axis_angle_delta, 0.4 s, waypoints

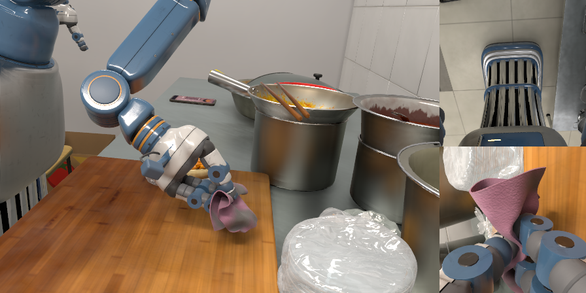R -259 -587 102, -18 -84 -52, 11 51 -86, 0, tips 0 -7 117, 16 9 120, -16 10 120. L 447 -21 211, 0 0 -100, 0 -100 0, 115, tips 0 72 116, 15 -71 117, -15 -71 117. Camera -788 -607 360, 94 5 -34, 8 -99 8

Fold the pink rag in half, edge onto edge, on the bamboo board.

right position: 0.1 2.7 -1.6; rotation: 0.89 -0.40 0.24 0.9; thumb: 0.0 0.9 -0.6; index: -0.1 -0.6 -0.3; middle: 0.1 -0.7 -0.3
left position: 0.0 0.0 0.0
